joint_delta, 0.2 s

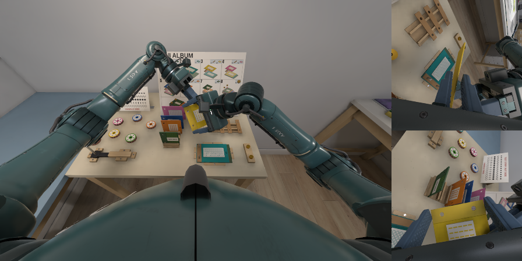R joints 44 28 -46 120 -122 72 -64, 438 15 966, 32 69 -64, 62 36 70, 90. L joints 67 14 -49 66 -77 96 -2, 497 -8 989, -37 -67 -65, -61 -35 71, 16. Torso joints 370. Base. Head 0 50. Camera 106 0 1293, 64 0 -76, 0 -100 0

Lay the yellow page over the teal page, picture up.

R469509504518484506516494 L519506506477508522482510 T501 E501500
